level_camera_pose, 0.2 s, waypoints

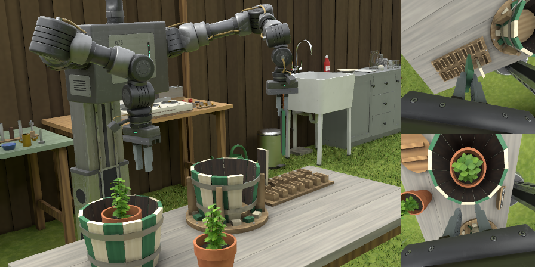R -182 407 1418, 1 100 0, -76 1 66, 30. L 291 353 1877, 1 100 0, -100 1 -2, 11. Base. Camera 684, -1 22 98, 100 4 0
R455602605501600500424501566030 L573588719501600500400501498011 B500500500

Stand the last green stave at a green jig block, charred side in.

R454602604501600500424501565030 L557582694500600500405500531000
